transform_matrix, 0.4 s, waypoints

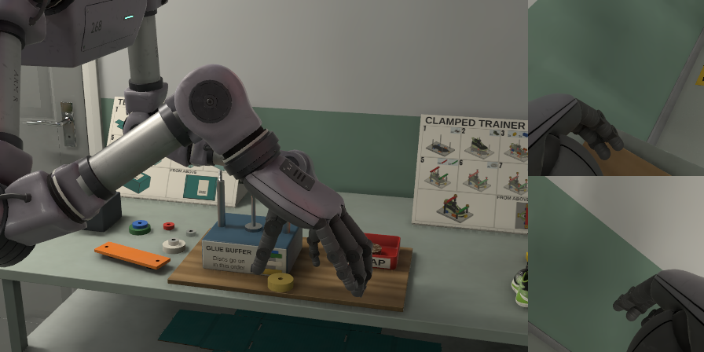R 487 -386 390, 0 0 -100, 100 0 0, 96, tips 15 -12 123, 26 105 124, 5 106 125, -16 106 122, -40 102 103. L 413 265 73, 3 5 -100, -86 50 0, 60, tips 15 -9 124, 24 -84 125, 5 -85 126, -11 -40 66, -27 -38 59. Base. Camera 621 -1122 763, -23 92 -33, 97 24 0
right matrix: 0.000 1.000 0.000 0.487 1.000 0.000 0.000 -0.386 0.000 0.000 -1.000 0.390; gripper: 0.096; thumb: 0.015 -0.012 0.123; index: 0.026 0.105 0.124; middle: 0.005 0.106 0.125; ring: -0.016 0.106 0.122; little: -0.040 0.102 0.103
left matrix: -0.504 -0.863 0.030 0.413 -0.862 0.505 0.053 0.265 -0.061 0.001 -0.998 0.073; gripper: 0.060; thumb: 0.015 -0.009 0.124; index: 0.024 -0.084 0.125; middle: 0.005 -0.085 0.126; ring: -0.011 -0.040 0.066; little: -0.027 -0.038 0.059
base: 0.000 0.000 0.000

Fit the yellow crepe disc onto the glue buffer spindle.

left matrix: -0.457 -0.863 0.216 0.305 -0.781 0.505 0.367 0.264 -0.426 -0.001 -0.905 0.053; index: 0.023 -0.084 0.125
